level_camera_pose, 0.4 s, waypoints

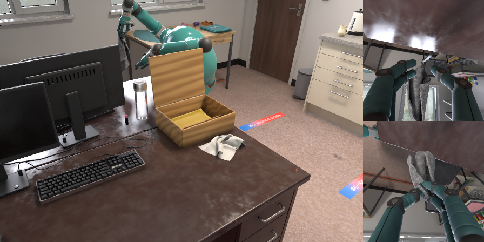R -398 458 1924, -28 94 21, -59 0 -81, 0, tips 0 -5 146, 12 5 147, -12 3 148. L -285 644 1815, -59 66 47, -63 -1 -78, 28, tips 0 23 146, 12 -22 147, -12 -22 146. Base. Camera 810, 0 51 86, 100 -1 0
R400615731472594521441500419000t500500500i500500500m500500500 L429661704441566547437499422028t500500500i500500500m500500500 B500500500

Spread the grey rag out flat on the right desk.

R401615731472594521441500419000t500516492i500487493m500485492 L428661705441566547437499422028
